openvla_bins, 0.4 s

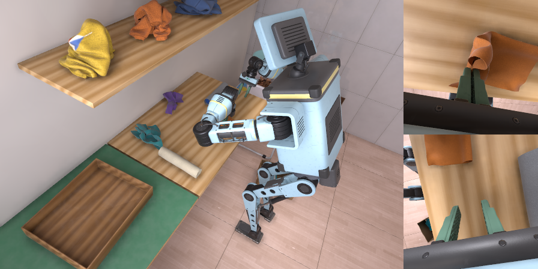R 262 -260 1781, -33 85 42, -85 -46 27, 37. L 132 -68 1617, -10 72 69, 59 -51 62, 3. Base. Camera 1149, 10 -71 -69

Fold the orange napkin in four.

128 128 128 128 128 128 85 141 108 132 127 127 128 6 128 128 128
